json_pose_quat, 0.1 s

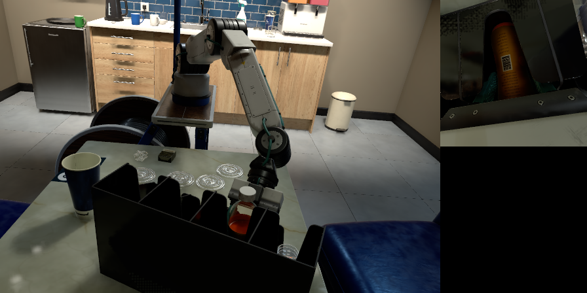R 429 -936 93, -30 -70 -65, 92 -39 -1, 64. Camera 356 -1478 576, 2 90 -44, 100 2 8
{"arm": {"position": [0.429, -0.936, 0.093], "rotation": [0.228, 0.757, 0.503, -0.349], "gripper": 0.064}}

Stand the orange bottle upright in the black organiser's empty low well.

{"arm": {"position": [0.429, -0.933, 0.094], "rotation": [0.229, 0.757, 0.503, -0.349]}}
